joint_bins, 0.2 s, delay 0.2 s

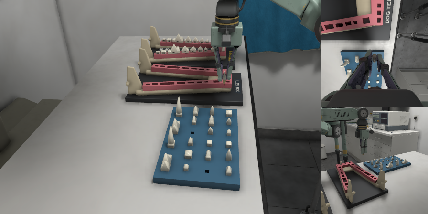R joints 51 106 -73 128 -67 93 -7, 562 103 132, 1 1 -100, -100 4 -1, 12. Torso joints 617. Camera 599 960 538, 16 -84 -52, -99 -15 -7

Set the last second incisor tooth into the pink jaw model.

150 120 131 134 125 133 111 18 128
